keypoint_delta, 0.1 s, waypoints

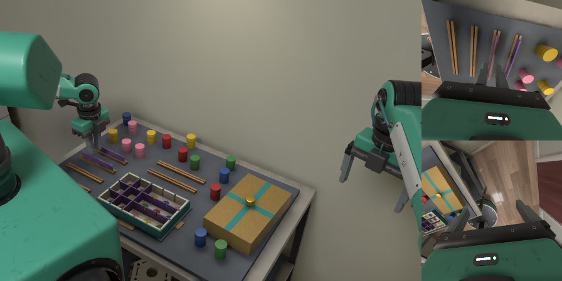R 354 542 612, 0 100 0, 72 0 -70, 110. L -325 772 1021, 0 100 0, 52 0 85, 18. Base. Camera 858, 3 58 82, 100 -5 0

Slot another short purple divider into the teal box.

R501500499500501501500501501 L500504501499499499500499499 B500500500
